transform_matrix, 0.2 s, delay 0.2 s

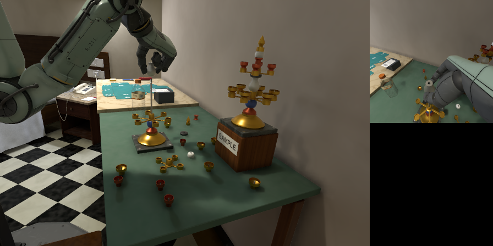R 443 202 275, -25 51 -82, 91 42 -1, 14, tips 20 33 148, 21 78 150, 8 54 76, -13 51 67. Base. Camera 493 -496 366, 9 93 -37, 100 -8 5
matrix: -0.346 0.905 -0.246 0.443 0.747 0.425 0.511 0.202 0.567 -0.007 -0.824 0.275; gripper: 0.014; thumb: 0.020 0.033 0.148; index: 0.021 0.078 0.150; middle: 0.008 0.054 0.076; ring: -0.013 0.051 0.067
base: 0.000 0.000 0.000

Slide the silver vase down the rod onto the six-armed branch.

matrix: -0.345 0.906 -0.245 0.443 0.744 0.423 0.517 0.209 0.573 -0.004 -0.820 0.271; gripper: 0.000; thumb: 0.023 0.054 0.142; index: 0.024 0.057 0.143; middle: 0.008 0.053 0.076; ring: -0.013 0.051 0.068
